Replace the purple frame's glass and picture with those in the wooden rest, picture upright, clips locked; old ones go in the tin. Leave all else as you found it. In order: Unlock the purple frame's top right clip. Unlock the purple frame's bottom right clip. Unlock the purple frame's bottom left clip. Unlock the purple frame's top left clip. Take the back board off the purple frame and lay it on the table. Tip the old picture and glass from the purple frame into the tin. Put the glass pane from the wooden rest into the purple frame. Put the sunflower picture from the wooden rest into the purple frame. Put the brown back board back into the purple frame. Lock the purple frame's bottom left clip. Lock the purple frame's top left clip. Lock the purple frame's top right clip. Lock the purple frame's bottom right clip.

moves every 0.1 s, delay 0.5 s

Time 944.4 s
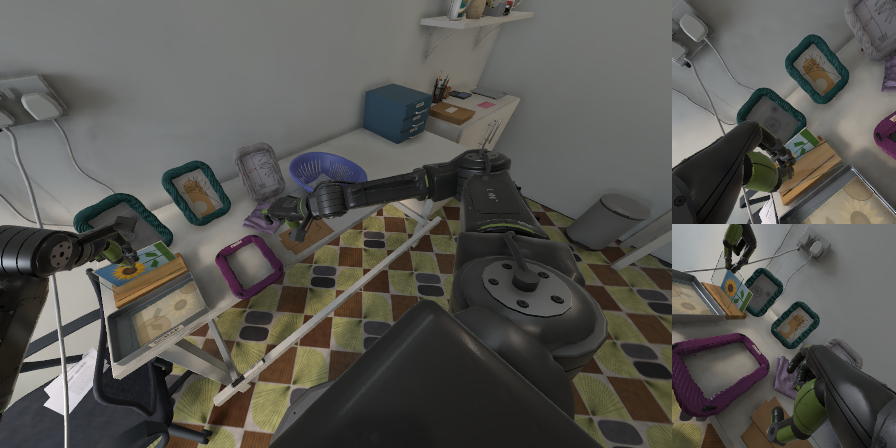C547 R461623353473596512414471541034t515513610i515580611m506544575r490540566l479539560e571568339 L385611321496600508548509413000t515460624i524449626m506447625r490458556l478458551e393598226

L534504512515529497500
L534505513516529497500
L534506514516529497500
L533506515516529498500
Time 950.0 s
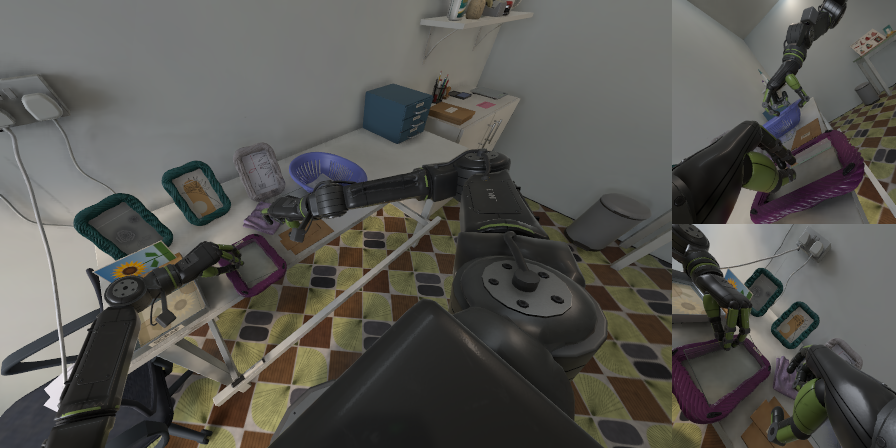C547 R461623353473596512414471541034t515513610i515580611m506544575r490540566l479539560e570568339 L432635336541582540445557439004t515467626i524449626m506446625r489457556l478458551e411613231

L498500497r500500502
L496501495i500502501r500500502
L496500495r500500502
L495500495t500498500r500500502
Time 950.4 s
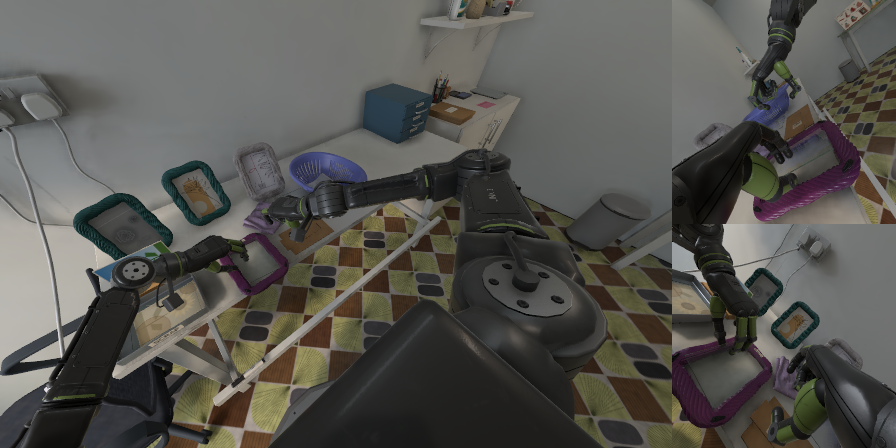C547 R461622353473596512414471541034t515513610i515580611m506544575r490540566l479539560e570568339 L433636337527592529437539433023t515473624i524434624m506436625r490460560l478460554e407608235

L495499495r500500502
L495495494r500500502
L495489494
L495477495
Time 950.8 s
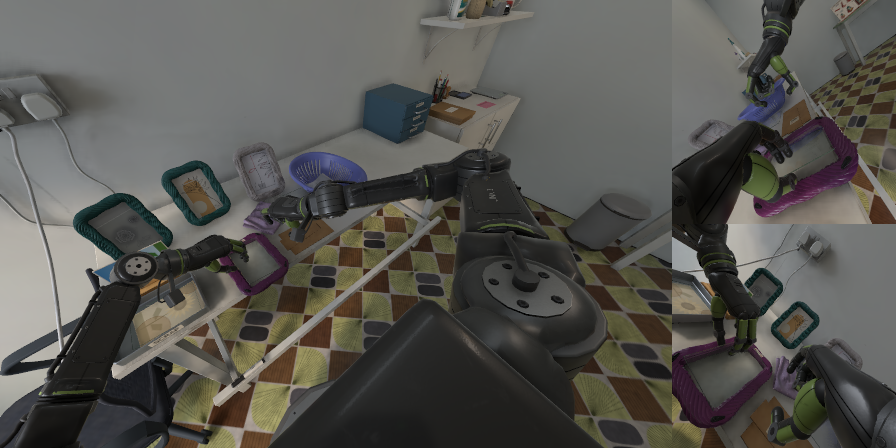C547 R461622353473596512414471541034t515513610i515580611m506544575r490540566l479539560e570568339 L432636336524593527437536432021t515472624i524436625m506436625r490460563l479461559e406608234

L494465495
L492458492
L489457490
L482460490499496500500
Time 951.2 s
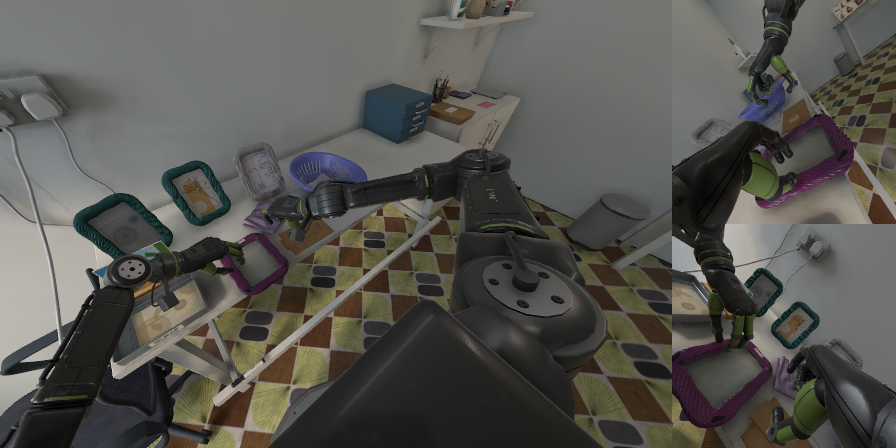C547 R461622353473596512414471541034t515513610i515580611m506544575r490540566l479539560e570568339 L430635334525593527437536432019t515470624i524436626m506436625r490460566l479461559e404607232

L475467491498489500500
L467480494496480500500
L460491498495472500500
L456499501494467500500
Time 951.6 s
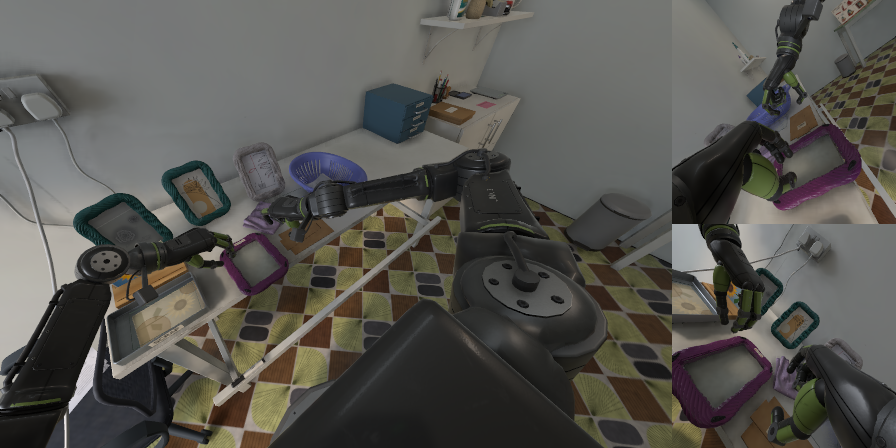C547 R461622353473596512414471541034t515513610i515580611m506544575r490540566l479539560e570568339 L427623332524593527437536432019t515470624i524436626m506436625r490460566l479461559e400604231

L455503503494465500500
L454504504494464500500
L454504504494464500500
L454504504494463501500
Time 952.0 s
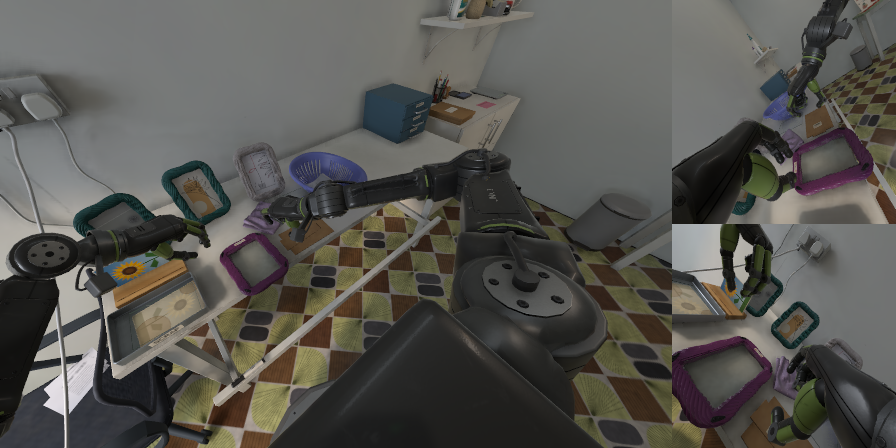C547 R461622353473596512414471541034t515513610i515580611m506544575r490540566l479539560e571568339 L414609329518594528454533418019t515470624i524436626m506436625r490460566l479461559e393597226

L454504504494463501500
L457504504494466501500
L463503503494471501500
L473502502496479501500
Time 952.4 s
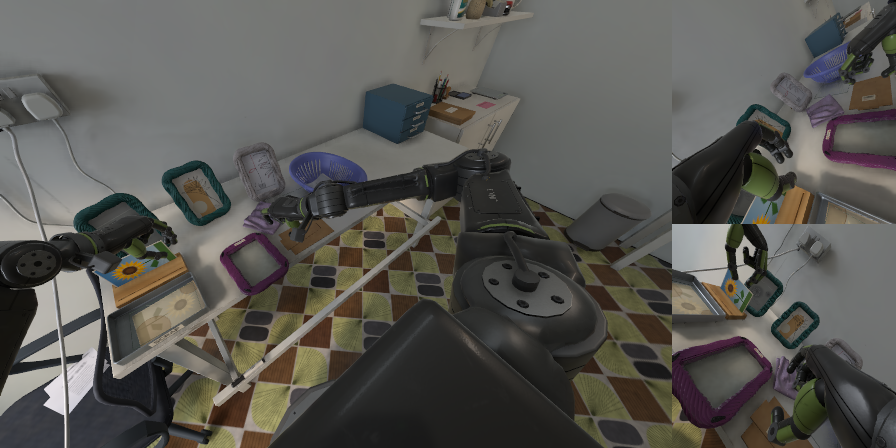C547 R461622353473596512414471541034t515513610i515580611m506544575r490540566l479539560e571568339 L394611331505597525502525403019t515470624i524436626m506436625r490460566l479461559e391596224

L483501501497486501500
L493501500
hold
L501499498500500500500
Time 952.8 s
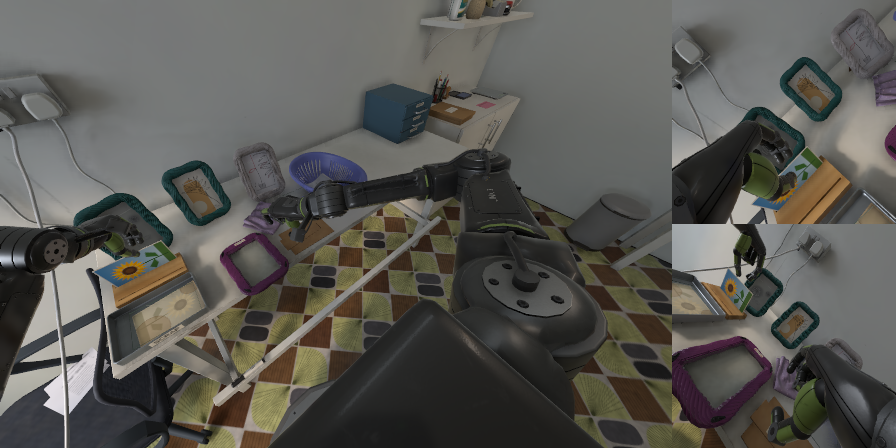C547 R461622353473596512414471541034t515513610i515580611m506544575r490540566l479539560e571568339 L374612332494599516550517415019t515470624i524436626m506436625r490460566l479461559e393593232

L501499499
hold
L500499499
hold
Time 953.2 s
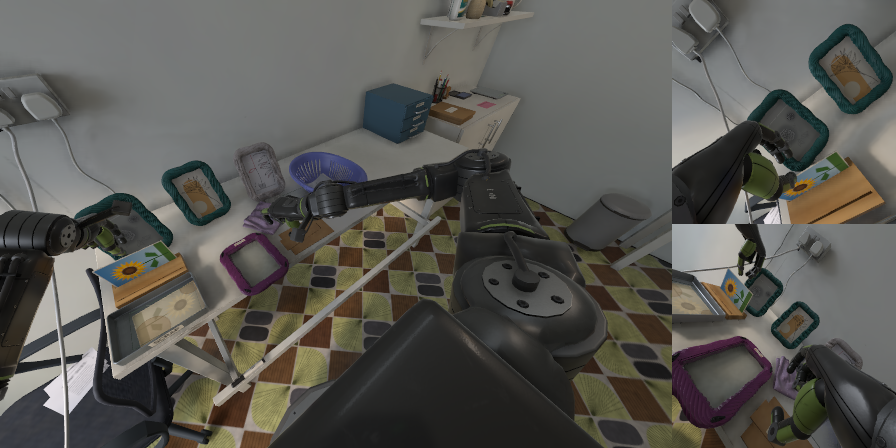C547 R461622353473596512414471541034t515513610i515580611m506544575r490540566l479539560e571568339 L367613333491599510564514424019t515470624i524436626m506436625r490460566l479461559e394591235

hold
L501504498t500504500i500496499m500496500e499499498
L502509497499500499500i500496499
L502513497i500497500
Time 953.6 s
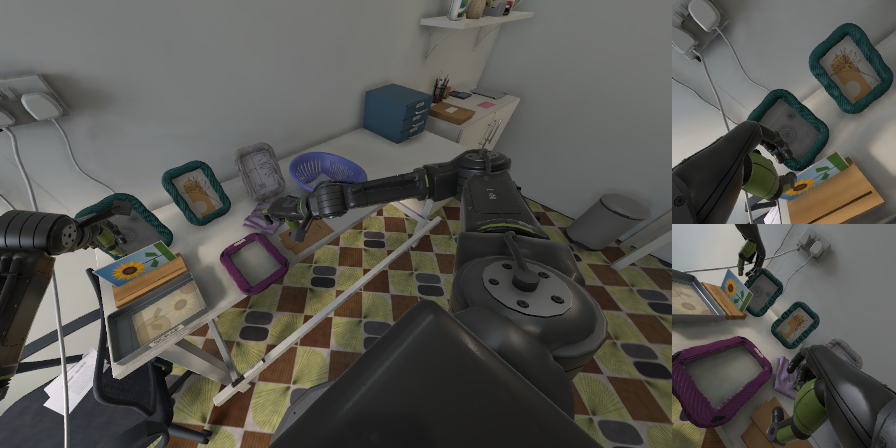C547 R461622353473596512414471541034t515513610i515580611m506544575r490540566l479539560e571568339 L368613333491599510564514424019t515470624i524436626m506436625r490460566l479461559e394591236

L502514498
L501513498500501500500
L500512498
L500507498
L500501499
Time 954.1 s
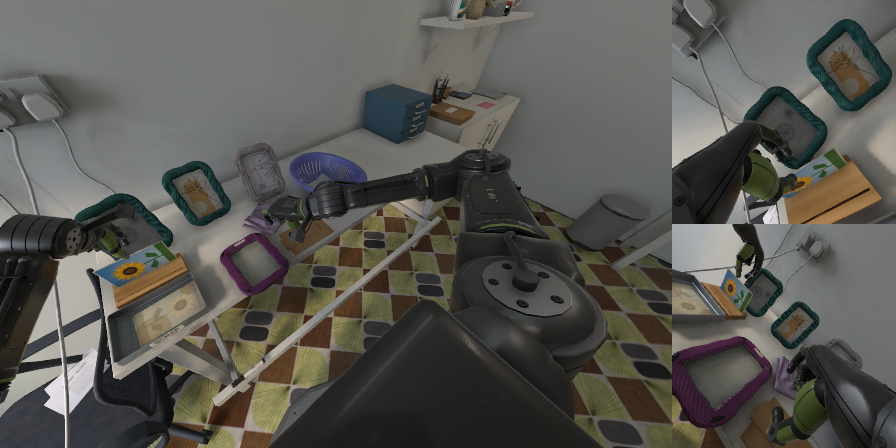C547 R461623353473596512414471541034t515513610i515580611m506544575r490540566l479539560e571568339 L368617332492599509564513424026t515474624i524433625m506433625r490460566l479461559e394592235

hold
hold
hold
Lt500496500i500505500m500504500
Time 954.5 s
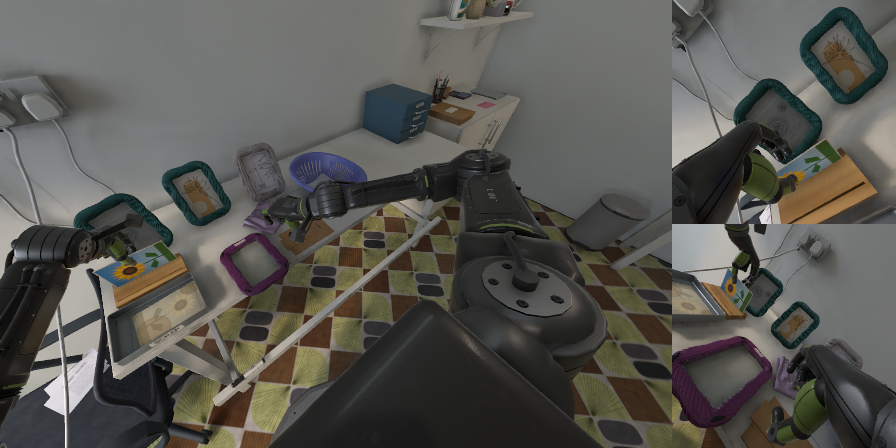C547 R461623353473596512414471541034t515513610i515580611m506544575r490540566l479539560e571568339 L368622332492599509563512424026t515474624i524432625m506432625r490460566l479461559e395595234

hold
Lt500496500i500505500m500504500
Lt500496500i500505500m500504500
Li500505500m500504500
Lt500497500i500505500m500504500
Lt500497500i500506500m500504500
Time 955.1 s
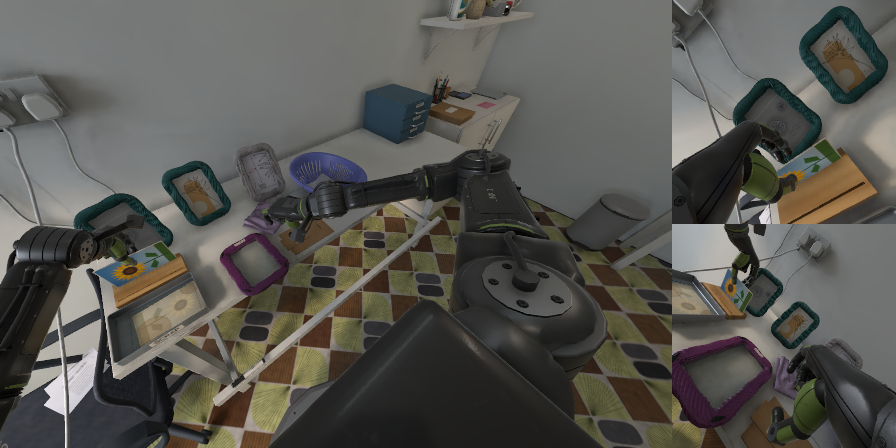C547 R461623353473596512414471541034t515513610i515580611m506544575r490540566l479539560e571568339 L368622332492599509563512424021t515471624i524436625m506435625r490460566l479461559e395595234

Lt500496500i500506500m500504500
Lt500496500i500506500m500504500
Lt500496500m500504500
Lt500496500m500504500
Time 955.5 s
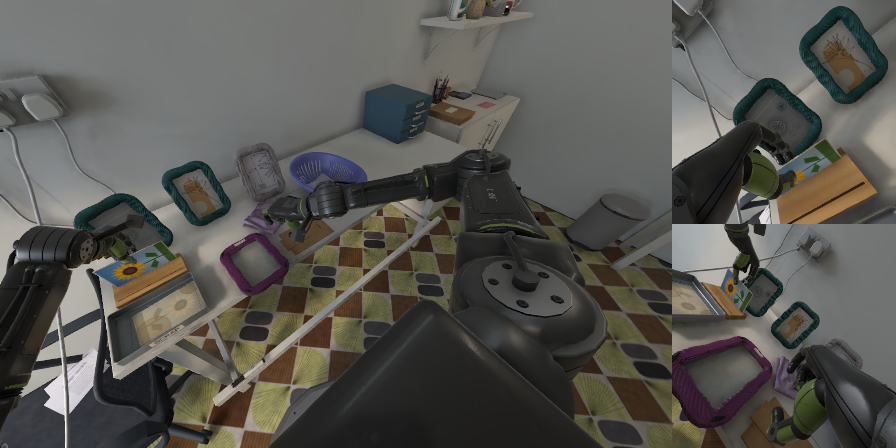C547 R461623353473596512414471541034t515513610i515580611m506544575r490540566l479539560e571568339 L368622332492599509563512424012t515468624i524442626m506440625r490460566l479461559e395595234

Lt500498500m500504500
Li499503499m501500500
Lt500495498i498505498m500501499r500500499l500499499
Lt501490497i498507498m500502498r500500497l500500497
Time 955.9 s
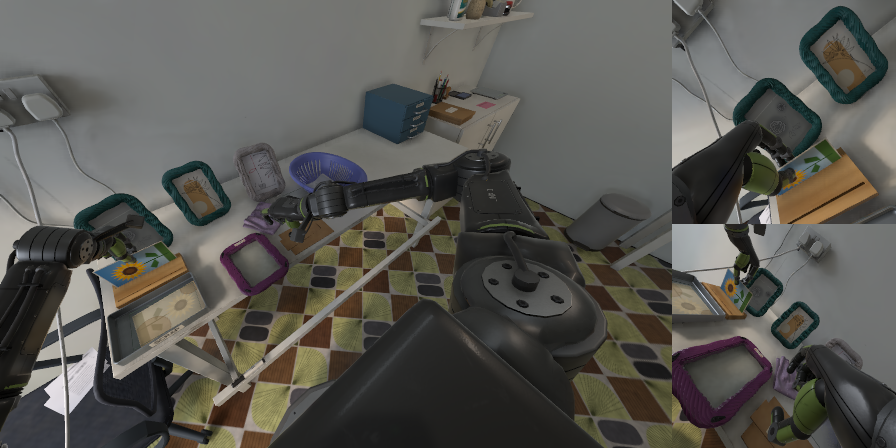C547 R461623353473596512414471541034t515513610i515580611m506544575r490540566l479539560e571568339 L368622332492599509563512424002t515463624i524448626m506445625r490460566l479461559e395595234

Lt501489496m500503498l501500497
Li498508497m500504498r500500497l501500497
Lt501490497r500500497l501499497
hold
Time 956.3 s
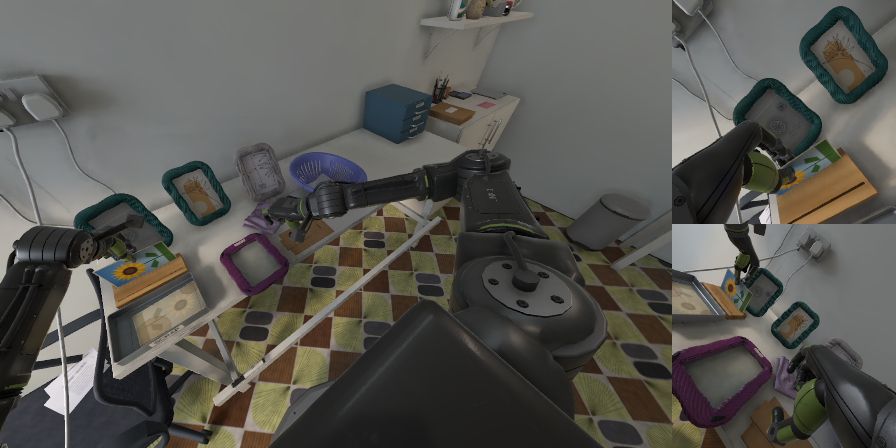C547 R461623353473596512414471541034t515513610i515580611m506544575r490540566l479539560e571568339 L368622332492599509563512424000t515462624i524449626m506447625r490460566l479461559e395595234

Lt501489496r500500497l500500498
Lr500499497l500500498
hold
hold
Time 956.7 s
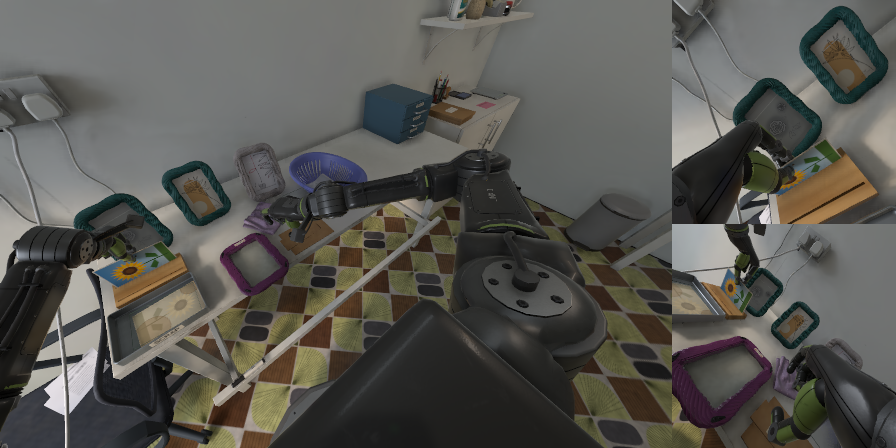C547 R461623353473596512414471541034t515513610i515580611m506544575r490540566l479539560e571568339 L368622332492599509564512424000t515461624i524449626m506448624r490460562l479461555e395595234

L500492498r500499498l500499499
L501484498
L502480498500501500500
L506481496500503500500r499499499l500499499
L518482492500510500500
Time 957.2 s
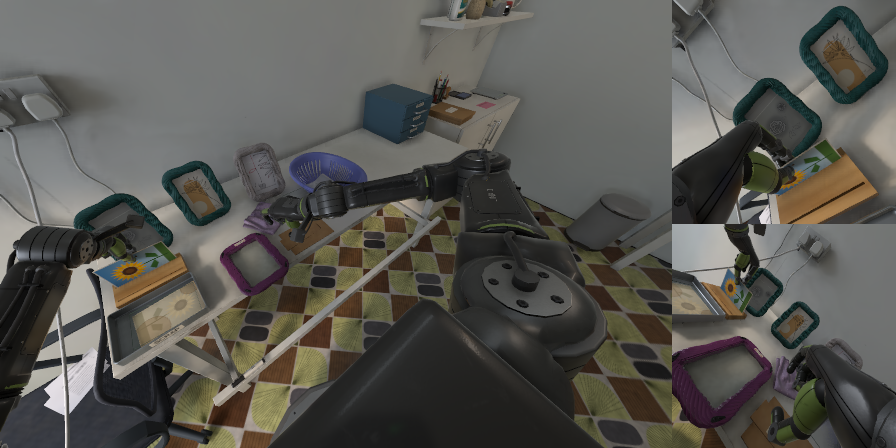C547 R461623353473596512414471541034t515513610i515580611m506544575r490540566l479539560e571568339 L368622332492599509564512424000t515461624i524449626m506448624r490459558l479460553e395595234

L530483488500518500500
L538485487501523499500
L541487488503525499500
L544491493507527499500
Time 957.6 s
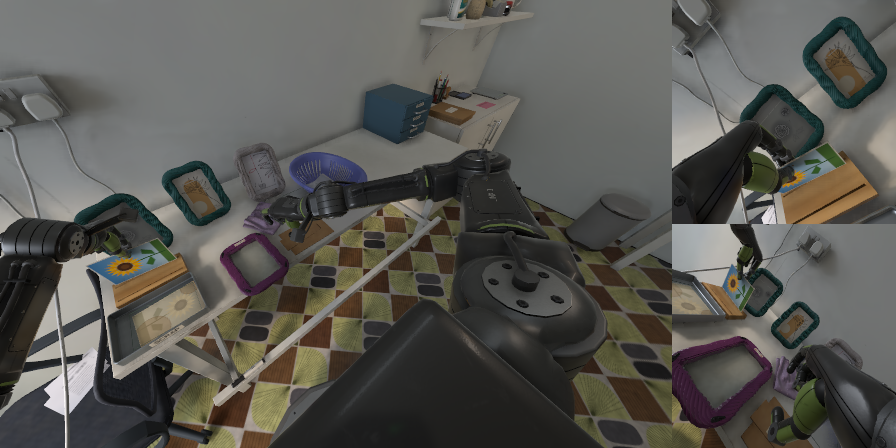C547 R461623353473596512414471541034t515513610i515580611m506544575r490540566l479539560e571568339 L370616332492599510562513423000t515461624i524450626m507448624r490458557l478459552e394593234

L546497499510529499500
L547502505513531499500
L548505509516532498500
L549507510517532498500
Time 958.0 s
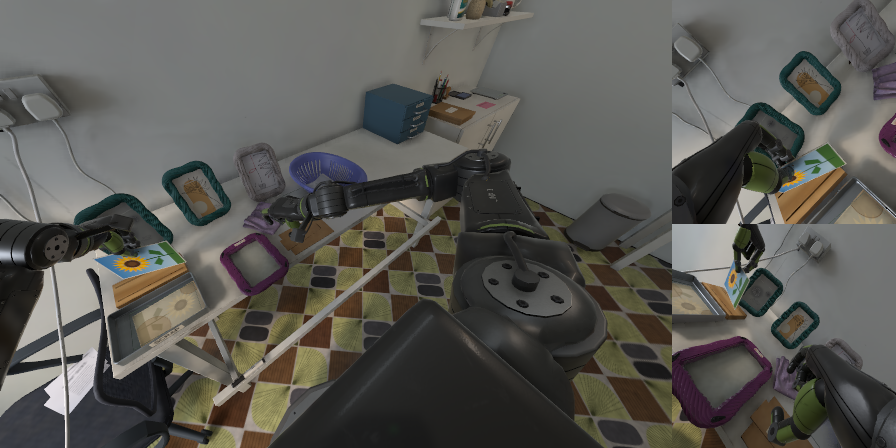C547 R461623353473596512414471541034t515513610i515580611m506544575r490540566l479539560e571568339 L385609327495599514535514407000t515461624i524450626m507448624r490458556l478458551e391594227

L549507511517532498500
L548506511517532498500
L546506511517531497500
L540506510515527497500
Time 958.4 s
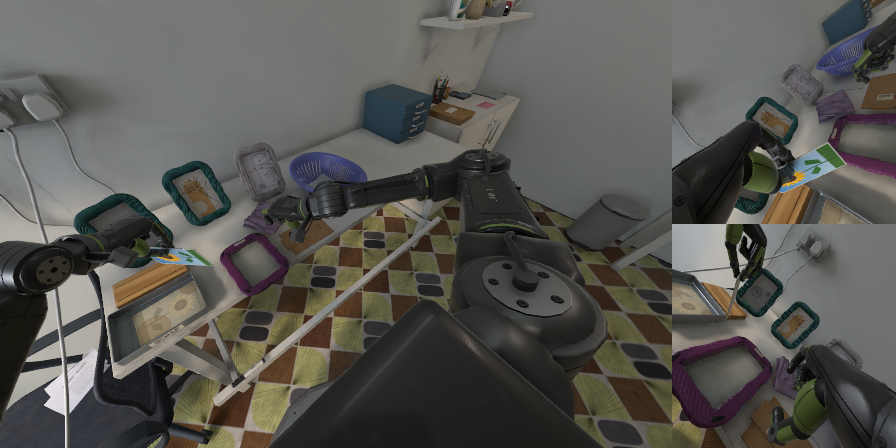C547 R461623353473596512414471541034t515513610i515580611m506544575r490540566l479539560e571568339 L405610330506595531492531405000t515461624i524450626m507448624r490458556l478458551e393600222

L534504509513523498500
L524502506509516499500
L514501502505510500500
L506500500503505500500
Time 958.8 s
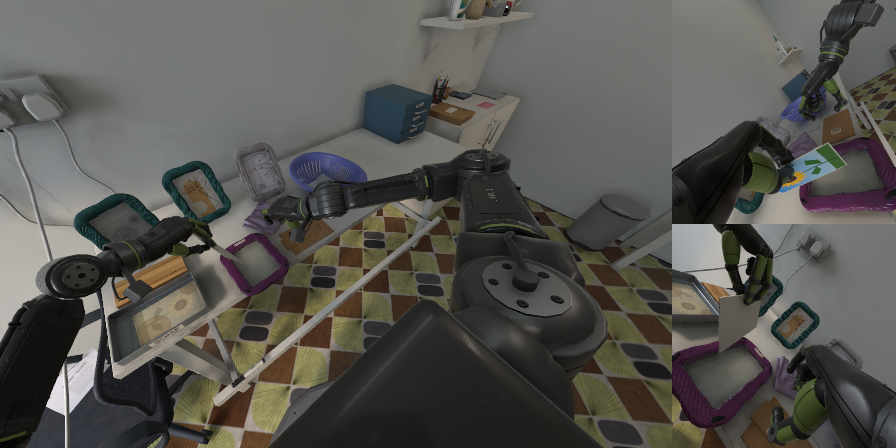C547 R461623353473596512414471541034t515513610i515580611m506544575r490540566l479539560e570568339 L427613335527585545453553429000t515461624i524450626m507448624r490458556l478458551e399605226

L502499499
hold
hold
hold
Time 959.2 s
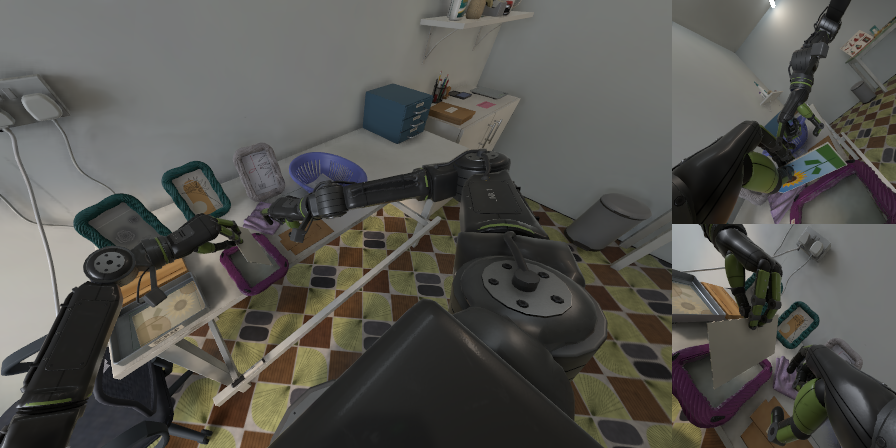C547 R461623353473596512414471541034t515513610i515580611m506544575r490540566l479539560e570568339 L438614338541578547438562451000t515461624i524450626m507448624r490458556l478458551e406608233

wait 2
L499505499501497497500
L497512500502495493500t503489497i498506498m499504498r500499499
L496517500502494490500
L496518500503494490500
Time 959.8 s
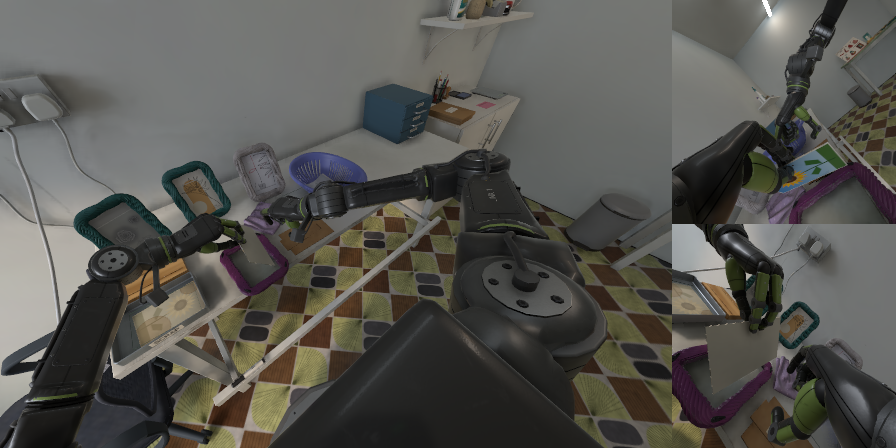C547 R461623353473596512414471541034t515513610i515580611m506544575r490540566l479539560e570568339 L439614339541577548438562453000t515461624i524450626m507448624r490458556l478458551e406608234

L497515499504497491500
L498511497505499494500
L498509496505500496500
L499507495504500496500
L500504495
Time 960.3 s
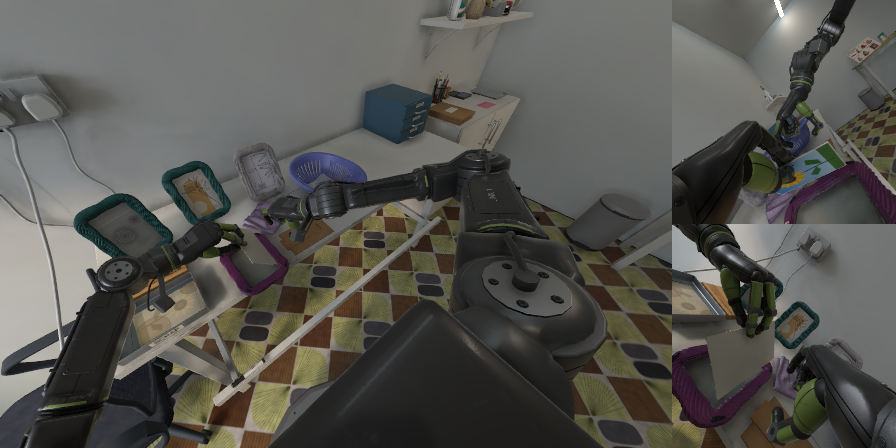C547 R461623353473596512414471541034t515513610i515580611m506544575r490540566l479539560e570568339 L438620339546571553448570450000t515461624i524450626m506448624r490457556l478458551e411614230

L502502496499500499500
L500502498497501498500
L498504499496501497500
L497505500496500497500
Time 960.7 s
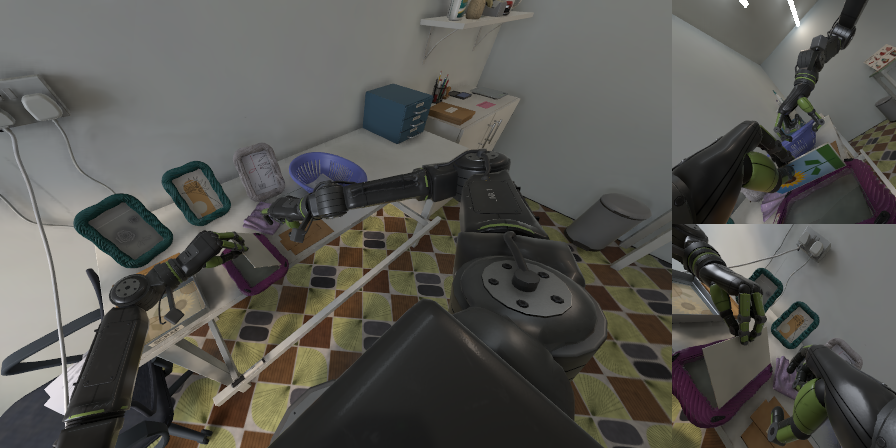C547 R461623353473596512414471541034t515513610i515580611m506544575r490540566l479539560e570568339 L437625339551563558456577455000t515461624i524450626m506448624r490457556l478458551e416618229

L498505500495500499500
L498507499495501502500
L497510497495501505500
L496513496495500506500
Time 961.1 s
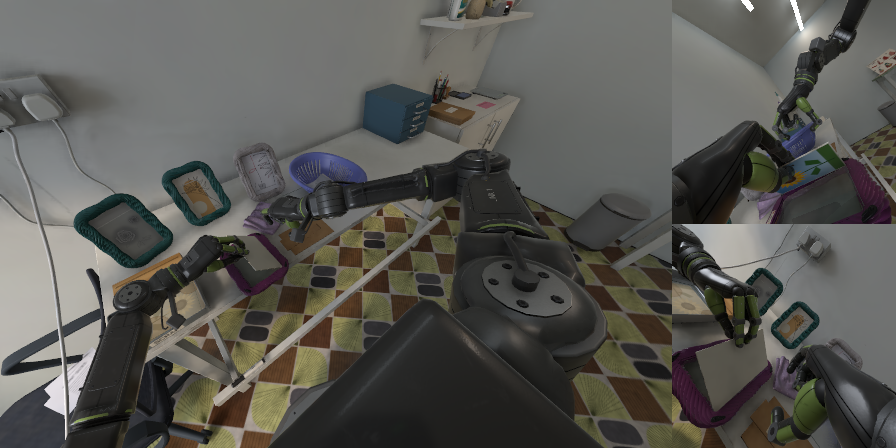C547 R461623353473596512414471541034t515513610i515580611m506544575r490540566l479539560e570568339 L437626338554563556458578453000t515461624i524450626m506448624r490457556l478458551e416618229

L496513496495500506500e492496499
L498508497e493497500
L499502498499500501500e497498500
Lt501487495m500503499
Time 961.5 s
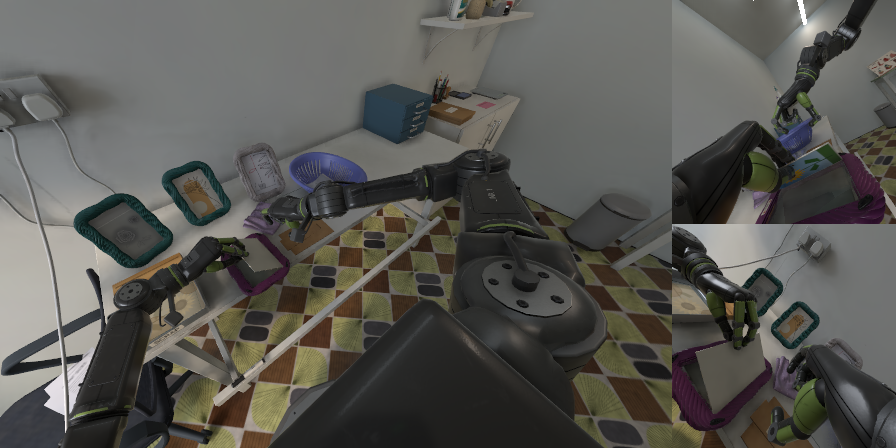C547 R461623353473596512414471541034t515513610i515580611m506544575r490540566l479539560e570568339 L436630338554567551457574448000t515461624i524450626m506448624r490457556l478458551e415617230

L500500499
hold
hold
L501499500497500503500t501490497i499504499m500502499
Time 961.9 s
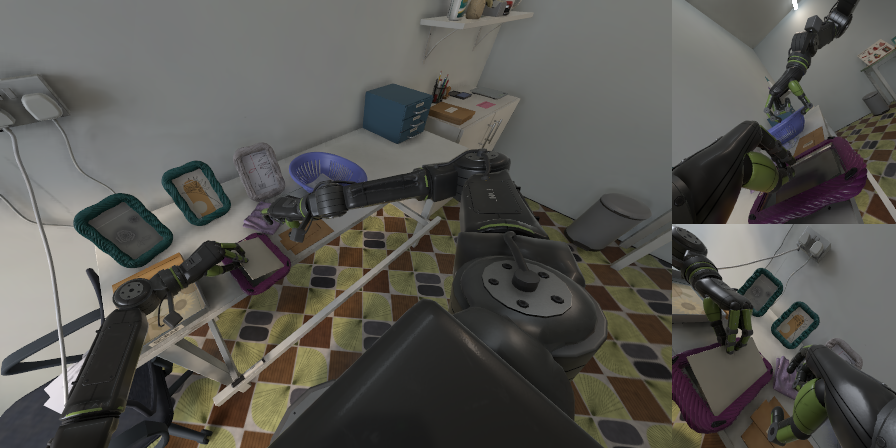C547 R461622353473596512414471541034t515513610i515580611m506544575r490540566l479539560e570568339 L435634337550573547453569444000t515463625i524450626m506448624r490457556l478458551e413616230

L502499501494500507500t500497499i500501500m500501500
L503498502491500510500t500501500i500499500m500499500
R500500500500501500500 L504498503490500511500t500502499i500496500m500497500
R503503504499503498500 L504497503489500511500t500503499i500493501m500495500
